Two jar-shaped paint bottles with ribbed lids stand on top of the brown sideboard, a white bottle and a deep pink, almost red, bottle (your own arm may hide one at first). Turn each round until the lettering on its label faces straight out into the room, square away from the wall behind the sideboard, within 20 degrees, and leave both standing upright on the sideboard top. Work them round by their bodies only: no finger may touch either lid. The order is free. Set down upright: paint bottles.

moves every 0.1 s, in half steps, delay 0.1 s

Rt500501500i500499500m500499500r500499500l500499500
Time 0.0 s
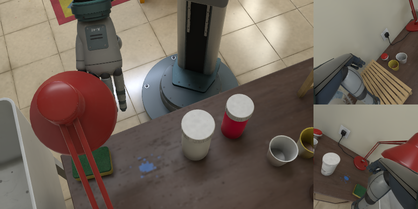C562 R474630331500600500515500401093t515490622i521603619m504605623r487605619l472601598e448588438 L606620347500600500487500599093t515510622i521397619m504395623r487394619l472398598e633643411

R503510510t500504501i500498501r500498500l500498501
R507524527499502496500t500515502i500493502m500496501r500498500l500499501
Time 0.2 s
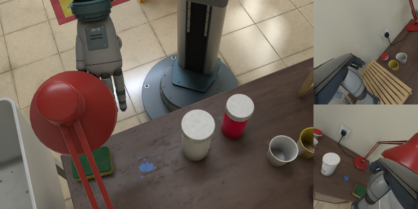C562 R475631331500600500515500401093t515491622i521603619m504605623r487605620l472601599e448588438 L606620347500600500487500599093t515510622i521397619m504395623r487394619l472398598e633643411

R512538534499504488500t500506501i500498501m500498500
R515548533498508478500t500514502i500494502m500495501
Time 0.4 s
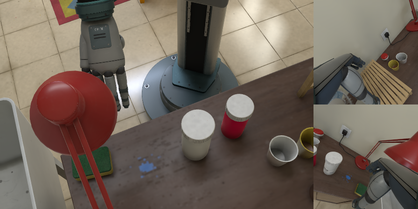C562 R476634334502600500514499401088t515498623i521599620m504603623r488603620l472600599e447587441 L606620347500600500487500599093t515510622i521397619m504395623r487394619l472398598e633643411

R516550519498512469500t500493498i500503499m500500499
R515542500497512466500t500492498
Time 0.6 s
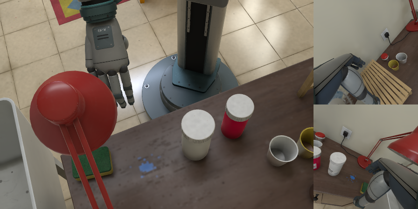C562 R478639337512599498510497401082t515503624i521598621m504601624r488603620l472600599e445586445 L606620348500600500487500599093t515510622i521397619m504395623r487394619l472398598e633643411

R512536490498512463500
R509532489498514463500m500501500
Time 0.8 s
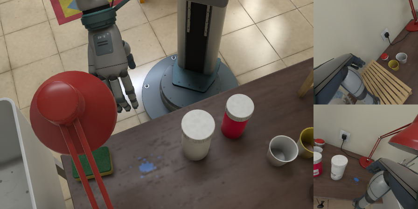C562 R480643337525597496505495400091t515495622i521601620m504602623r488603620l472600599e442587446 L606620347500600500487500599093t515510622i521397619m504395623r487394619l472398598e633643411

R507532490496514464500
R507532490496514464500
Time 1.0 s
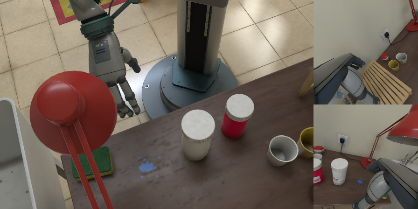C562 R481647336537593494499494400093t515493622i521601620m504602623r488603620l472600599e438589445 L606620347500600500487500599093t515510622i521397619m504395623r487394619l472398598e633643411

R506534490496514464500
R507534490496512464500
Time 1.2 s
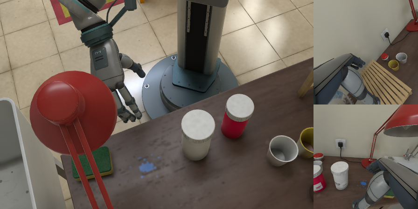C562 R482650334549587491492493401093t515493622i521601620m504603623r488603620l472600599e435591444 L606620348500600500487500599093t515510622i521397619m504395623r487394619l472398598e633643411

R511538489496512464500
R515538487497514466500
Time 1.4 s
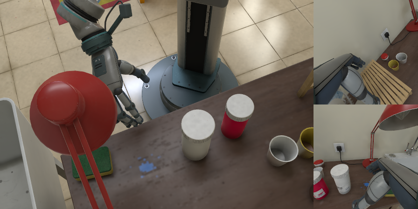C562 R484654333560579487487493401093t515493622i521601620m504603623r488603620l472600599e430595443 L606620347500600500487500599093t515510622i521397619m504395623r487394619l472398598e633643411

R521540486497514466500
R525540485496514464500
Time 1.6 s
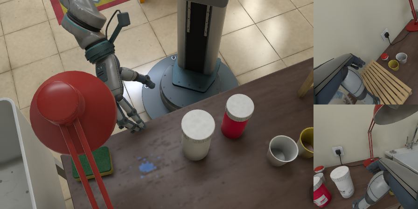C562 R486657331569570482481494402093t515493622i521601620m504602623r487603620l472600599e427598441 L606620347500600500487500599093t515510622i521397619m504395623r487394619l472398598e633643411

R527540486496512464500
R525538487497512466500
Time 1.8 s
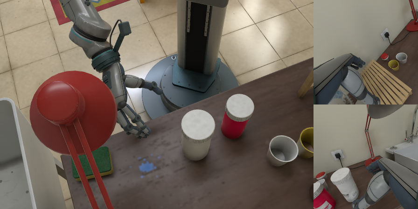C562 R489661330577560478475496403093t515493622i521601620m504602623r487603620l472600599e424604438 L606620347500600500487500599093t515510622i521397619m504395623r487394619l472398598e633643411

R523534487496510472500
R520524490497508480500
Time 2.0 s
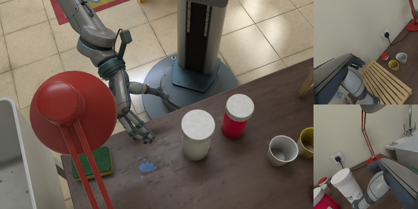C562 R492665328583550474471498404093t515493622i521601620m504602623r487603620l472600599e420610435 L606620347500600500487500599093t515510622i521397619m504395623r487394619l472398598e633643411

R511514495499506488500
R506508498500502494500
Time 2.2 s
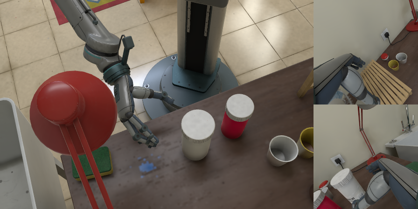C562 R494667327585544471468499405093t515493622i521601620m504602623r487603620l472600599e418615432 L606620347500600500487500599093t515510622i521397619m504395623r487394619l472398598e633643411

hold
R502500499499500498500
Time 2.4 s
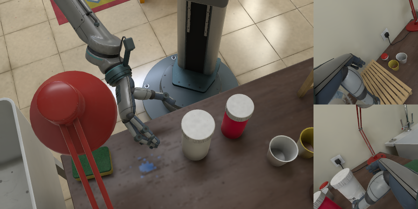C562 R494668327585543471468500405093t515493622i521601620m504602623r487603620l472600599e418617431 L606620347500600500487500599093t515510622i521397619m504395623r487394619l472398598e633643411

R502500499
hold
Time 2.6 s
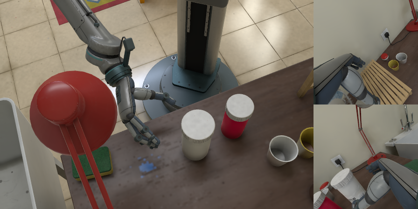C562 R495668327586542470467500405093t515493622i521601620m504602623r487603620l472600599e417618431 L606620347500600500487500599093t515510622i521397619m504395623r487394619l472398598e633643411

hold
R508500498
R523504494
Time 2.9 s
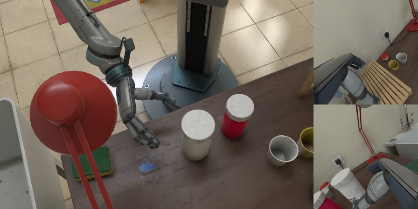C562 R495668327586542470467500405093t515493622i521601620m504602623r487603620l472600599e417618431 L606620347500600500487500599093t515510622i521397619m504395623r487394619l472398598e633643411

R540510487
R553518481
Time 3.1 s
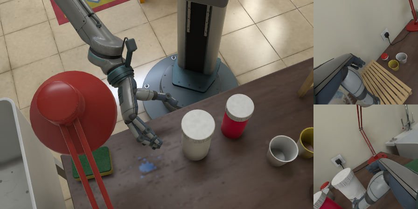C562 R497668326586542471468500405093t515493622i521601620m504602623r487603620l472600599e419617430 L606620348500600500487500599093t515510622i521397619m504395623r487394619l472398598e633643411

R559524480
R557528480
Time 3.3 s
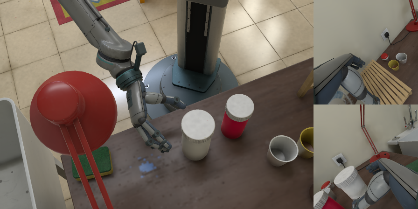C562 R502670324586542471468500405093t515493622i521601620m504602623r487603620l472600599e423617426 L606620348500600500487500599093t515510622i521397619m504395623r487394619l472398598e633643411

R550524484
R538518487
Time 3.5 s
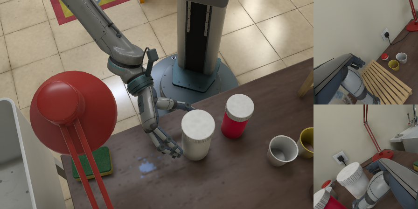C562 R509673322586542471468500405093t515493622i521601620m504602623r487603620l472600599e427618421 L606620347500600500487500599093t515510622i521397619m504395623r487394619l472398598e633643411

R523510492
R510506497
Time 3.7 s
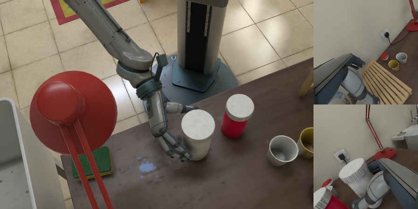C562 R513675320586542471468500405093t515493622i521601620m504602623r487603620l472600599e431619418 L606620347500600500487500599093t515510622i521397619m504395623r487394619l472398598e633643411

R504502499
hold
